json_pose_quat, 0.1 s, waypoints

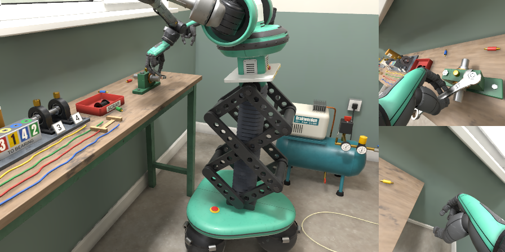R 417 -349 966, 6 -1 -100, 98 -17 6, 17, tips 15 24 125, 15 69 125, 6 44 75, -10 40 66, -21 39 60. L 407 76 896, -1 0 -100, -73 -69 1, 12, tips 16 -31 124, 24 -58 125, 6 -58 125, -10 -43 56, -22 -42 51. Base. Camera -233 1300 1227, 33 -85 -40, -93 -36 1
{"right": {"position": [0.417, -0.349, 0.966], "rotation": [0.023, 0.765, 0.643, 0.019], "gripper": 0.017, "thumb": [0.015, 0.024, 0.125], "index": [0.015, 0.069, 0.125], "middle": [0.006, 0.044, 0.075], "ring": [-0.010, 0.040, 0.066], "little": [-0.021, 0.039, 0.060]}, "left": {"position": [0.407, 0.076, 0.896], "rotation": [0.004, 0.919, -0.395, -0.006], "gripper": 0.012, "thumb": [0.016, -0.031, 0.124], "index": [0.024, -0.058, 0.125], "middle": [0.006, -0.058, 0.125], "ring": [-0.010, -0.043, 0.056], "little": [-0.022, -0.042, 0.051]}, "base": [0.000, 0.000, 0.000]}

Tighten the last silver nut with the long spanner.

{"right": {"position": [0.417, -0.348, 0.966], "rotation": [0.023, 0.763, 0.646, 0.020], "thumb": [0.015, 0.025, 0.124], "ring": [-0.010, 0.040, 0.067]}, "left": {"position": [0.406, 0.075, 0.896], "rotation": [0.003, 0.924, -0.383, -0.009], "gripper": 0.000, "thumb": [0.018, -0.056, 0.115], "index": [0.022, -0.048, 0.121], "middle": [0.006, -0.050, 0.121], "ring": [-0.010, -0.042, 0.057]}}
